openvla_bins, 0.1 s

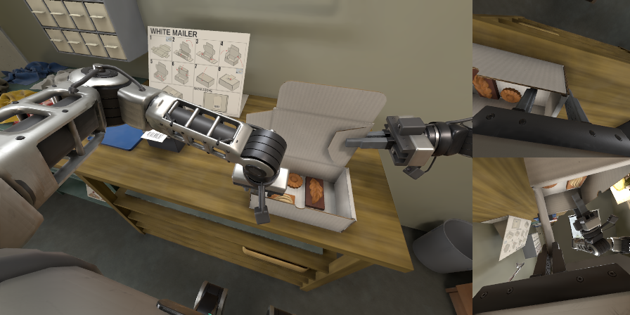R 265 -40 419, -93 -2 36, -27 72 -65, 6. L 58 83 475, 7 43 90, -96 -20 18, 50. Base. Head 17 48. Camera 454, 0 -67 -74

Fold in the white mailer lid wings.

128 128 128 128 128 128 0 128 122 121 128 128 128 115 128 128 128 128 128
